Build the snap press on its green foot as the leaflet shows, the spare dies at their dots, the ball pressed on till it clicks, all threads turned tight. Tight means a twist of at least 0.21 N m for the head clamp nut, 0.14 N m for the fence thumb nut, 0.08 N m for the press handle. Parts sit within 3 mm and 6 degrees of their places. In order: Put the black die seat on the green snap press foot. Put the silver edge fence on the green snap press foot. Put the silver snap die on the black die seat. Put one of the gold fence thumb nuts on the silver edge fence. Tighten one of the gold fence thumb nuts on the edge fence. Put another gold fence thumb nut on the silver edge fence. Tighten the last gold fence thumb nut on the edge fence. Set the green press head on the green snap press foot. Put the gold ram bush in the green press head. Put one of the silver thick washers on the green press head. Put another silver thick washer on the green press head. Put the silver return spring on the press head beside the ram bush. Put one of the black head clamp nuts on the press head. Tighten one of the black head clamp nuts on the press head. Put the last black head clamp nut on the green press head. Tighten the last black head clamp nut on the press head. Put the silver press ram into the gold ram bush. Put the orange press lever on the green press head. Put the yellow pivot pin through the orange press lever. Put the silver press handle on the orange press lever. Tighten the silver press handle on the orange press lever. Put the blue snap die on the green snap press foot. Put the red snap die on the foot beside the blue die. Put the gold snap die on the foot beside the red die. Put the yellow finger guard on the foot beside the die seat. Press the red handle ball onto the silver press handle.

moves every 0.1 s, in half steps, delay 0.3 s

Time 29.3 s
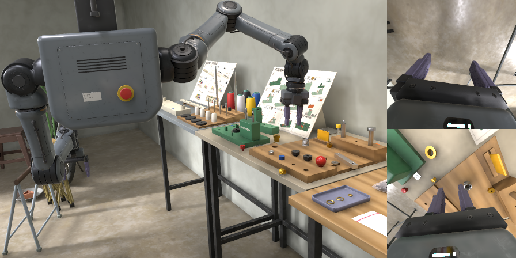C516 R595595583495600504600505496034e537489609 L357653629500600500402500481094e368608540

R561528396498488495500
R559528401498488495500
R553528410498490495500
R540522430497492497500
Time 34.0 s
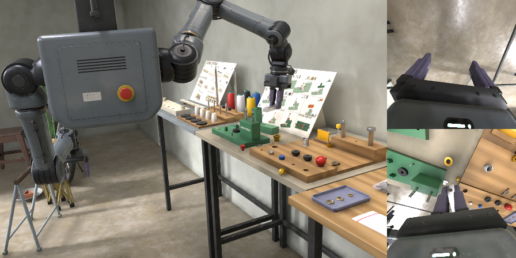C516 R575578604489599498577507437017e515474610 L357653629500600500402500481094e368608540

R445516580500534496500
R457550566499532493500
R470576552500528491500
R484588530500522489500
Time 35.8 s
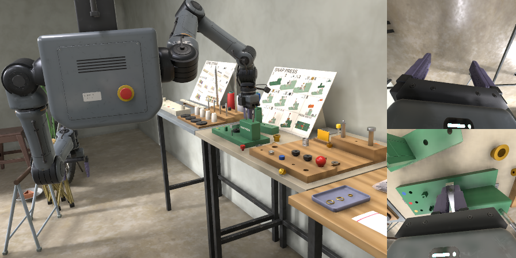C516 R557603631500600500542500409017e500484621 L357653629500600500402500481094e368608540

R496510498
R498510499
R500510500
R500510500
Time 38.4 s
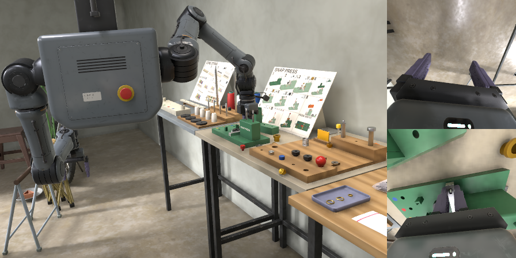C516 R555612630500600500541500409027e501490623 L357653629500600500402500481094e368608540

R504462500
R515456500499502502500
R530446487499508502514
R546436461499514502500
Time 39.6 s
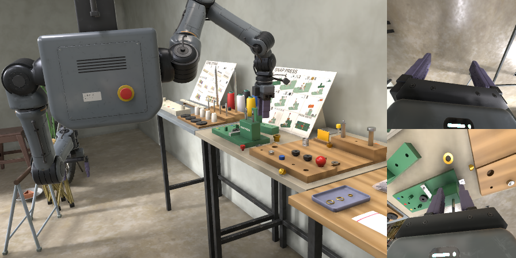C516 R568590599493600502517503401036e516474610 L357653629500600500402500481094e368608540

R483542390497518507500e578532478
R482542398496518505500
R485536417497514503500
R487526440498510504500
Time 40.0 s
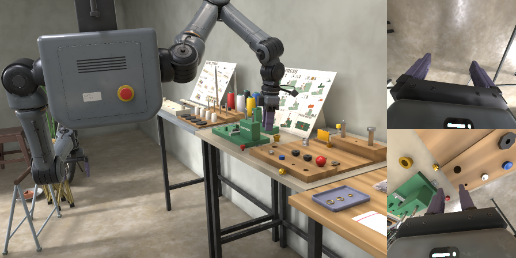C516 R566598572488599502501502400036e532479606 L357653629500600500402500481094e368608540

R495516463499506502500
R498508484498504499500
R498502495
hold
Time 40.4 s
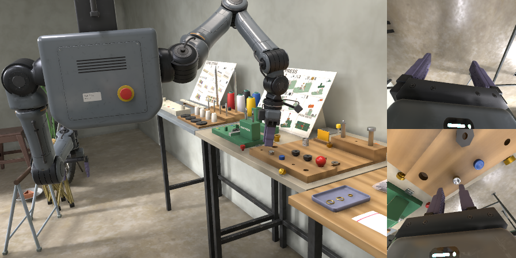C516 R562605555485599502491501400036e544486601 L357653629500600500402500481094e368608540

hold
hold
R501514498
R501528498500498500500
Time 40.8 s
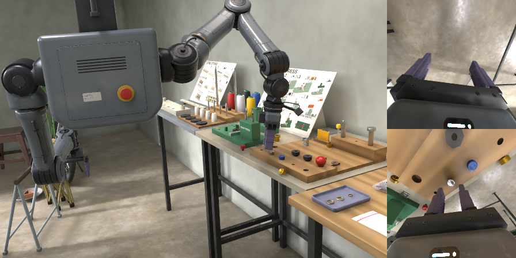C516 R562605554486599501490500401036e544486601 L357653629500600500402500481094e368608540

R501528498
R501520498
R500510500
hold
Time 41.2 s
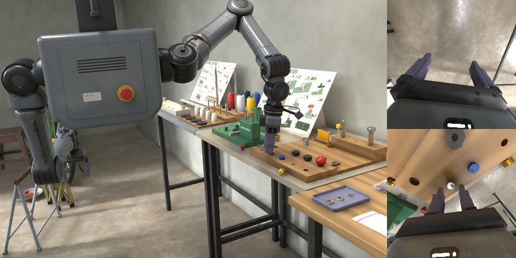C516 R562610554486599501491500400036e547488600 L357653629500600500402500481094e368608540

hold
R500500500500500500464
hold
hold
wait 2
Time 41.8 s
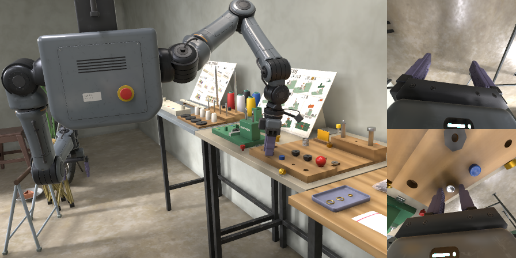C516 R562611554486599501491500400036e548489600 L357653629500600500402500481094e368608540

hold
hold
hold
R500486500
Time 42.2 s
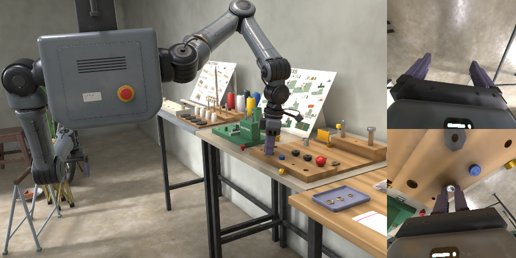C516 R562611554486599501491500400018e548489600 L357653629500600500402500481094e368608540

R498472504
R493470516501496503500
R485472533501490503500
R476468559500484504500
R466464581499480506500
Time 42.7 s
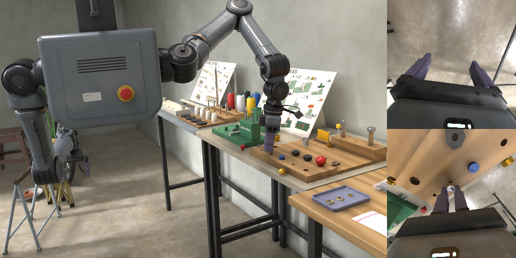C516 R562606555485599501492500400018e544486601 L357653629500600500402500481094e368608540

R460464596500476504500
R455466601502474505500e401460526
R454470600502472505500e403464516
R455470602503472503500e406472511
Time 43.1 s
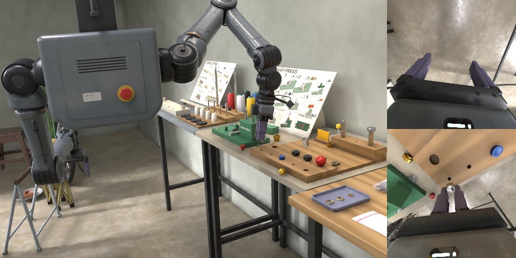C516 R555599572482598499507500400018e526479609 L357653629500600500402500481094e368608540

R455472602502472501500e407478507
R454476604502470501500e416484502
R457484606502470501500e429492501
R466492607503470499500e443502505
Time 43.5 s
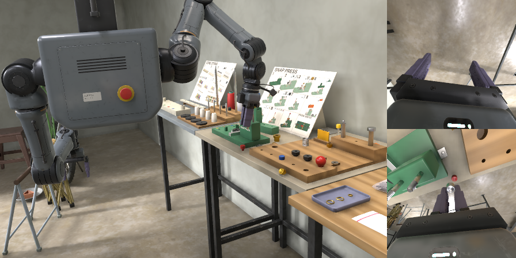C516 R544592595481598496529502404018e504472612 L357653629500600500402500481094e368608540

R482510606502470496500e465518515
R498530598502470495500
R514544583502476495500
R524552563502482495500
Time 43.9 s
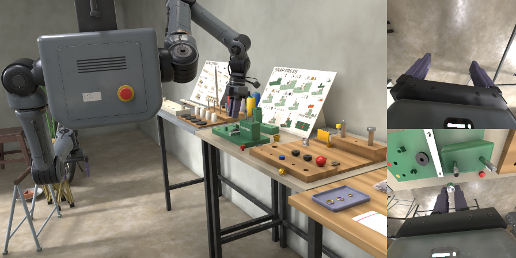C516 R537591618483598492550501414018e491473614 L357653629500600500402500481094e368608540

R522548538502488495500
R514536517502494496500
R507522505
R504510502
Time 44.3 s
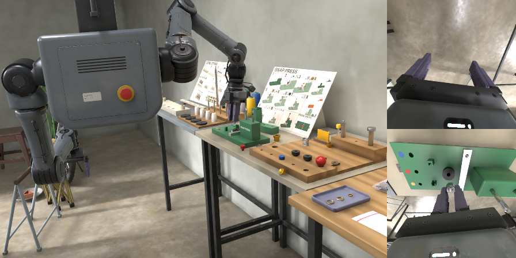C516 R540601633488599491563500422018e493483621 L357653629500600500402500481094e368608540

R502504501
hold
hold
hold
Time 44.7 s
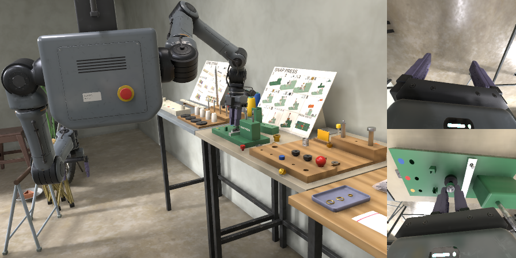C516 R541604634489599491564500423018e494486622 L357653629500600500402500481094e368608540

R501502498
R501506498
R499510497500498500500
R498510499
R498510499
R500510500
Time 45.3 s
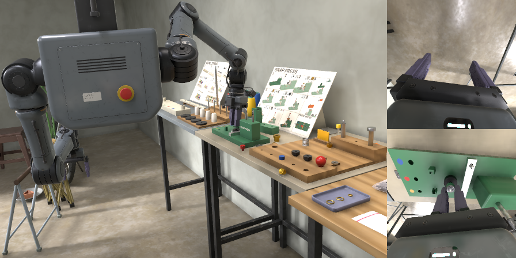C516 R541605634489599491564500423018e494487622 L357653629500600500402500481094e368608540

R502510501
R502510501
hold
R500500500
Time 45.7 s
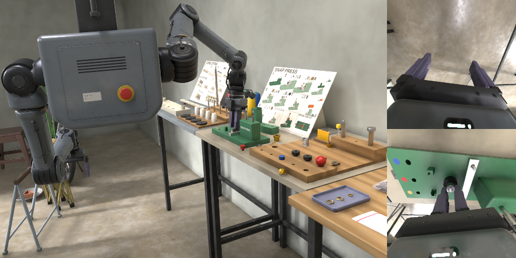C516 R541608634489599491564500423018e495488623 L357653629500600500402500481094e368608540

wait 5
R500500500500500500511
hold
hold
hold
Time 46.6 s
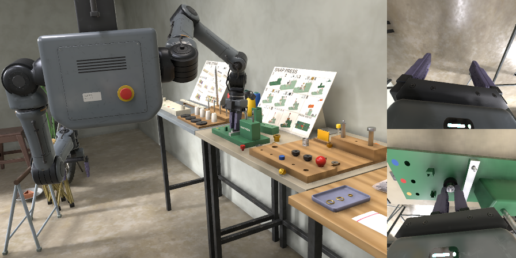C516 R541608634489599491564500423018e495489623 L357653629500600500402500481094e368608540

hold
R500490500
R503474499500502500503
R510456498
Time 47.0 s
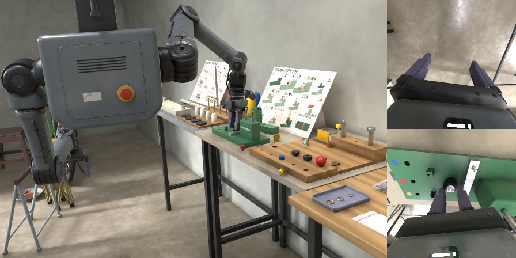C516 R541608634489599491564500423029e495489623 L357653629500600500402500481094e368608540

R521442496500504500500
R541436487503510499500
R562434475503514499500
R578450458501516498500
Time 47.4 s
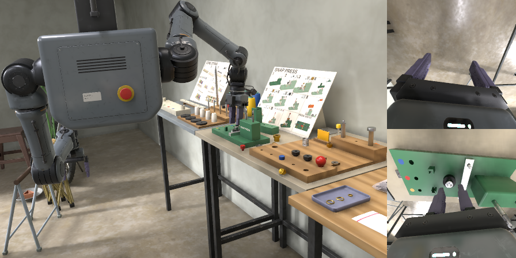C516 R543599633489599491563500422032e494483620 L357653629500600500402500481094e368608540

R589476443501518498500
R593498434501518498500
R591510429501516498500
R589518428501516498500e582514484
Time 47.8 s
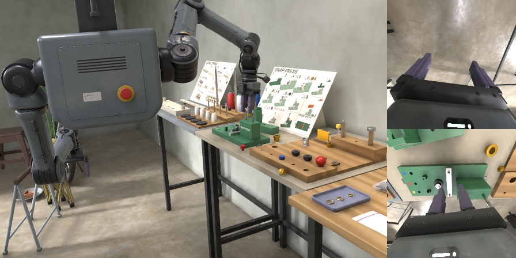C516 R560589624490599495553501415032e504477616 L357653629500600500402500481094e368608540

R587522427500516496500e581518479
R587526427500516496500
R585528426502516496500
R584528424502516495500
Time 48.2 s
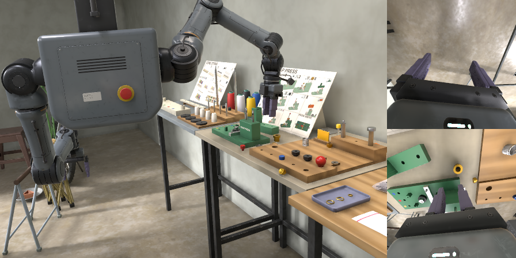C516 R580592608491599496541500409032e523481612 L357653629500600500402500481094e368608540

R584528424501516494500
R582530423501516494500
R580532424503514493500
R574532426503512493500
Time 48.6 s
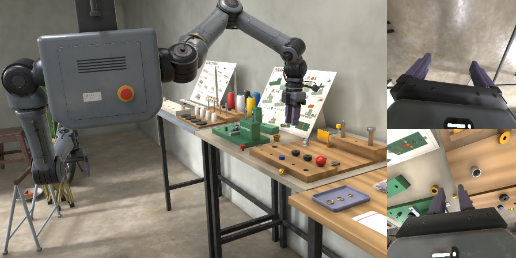C516 R599598591493600498530500404032e541488605 L357653629500600500402500481094e368608540

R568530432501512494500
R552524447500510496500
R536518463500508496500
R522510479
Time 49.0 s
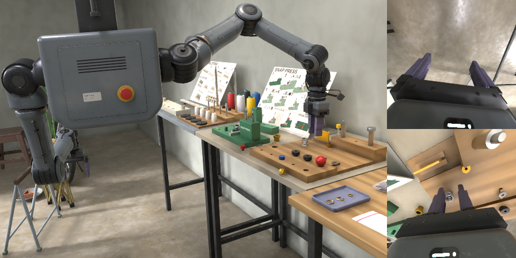C516 R616606575498600500520500402032e556496594 L357653629500600500402500481094e368608540

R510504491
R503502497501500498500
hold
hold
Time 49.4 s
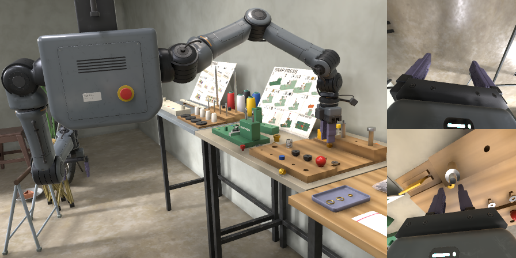C516 R621608569499600500516500401032e560499590 L357653629500600500402500481094e368608540

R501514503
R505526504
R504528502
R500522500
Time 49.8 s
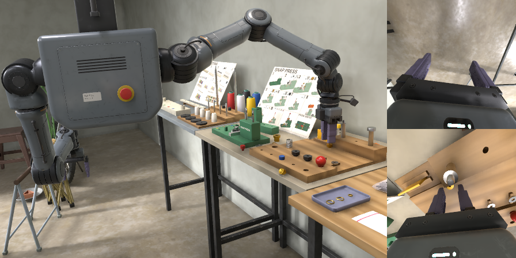C516 R622610569500600500516500401032e560500590 L357653629500600500402500481094e368608540

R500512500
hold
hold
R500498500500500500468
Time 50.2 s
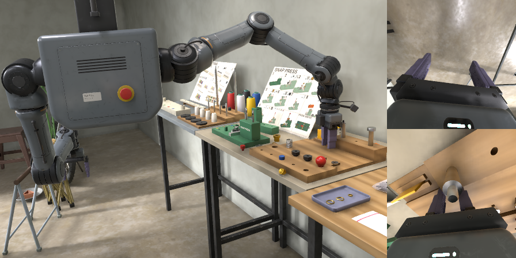C516 R622614569500600500516500401032e562502589 L357653629500600500402500481094e368608540

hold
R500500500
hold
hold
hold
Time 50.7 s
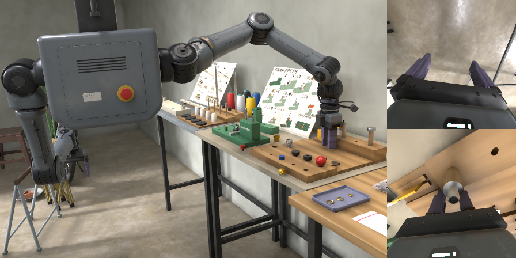C516 R622614569500600500516500401032e562502589 L357653629500600500402500481094e368608540

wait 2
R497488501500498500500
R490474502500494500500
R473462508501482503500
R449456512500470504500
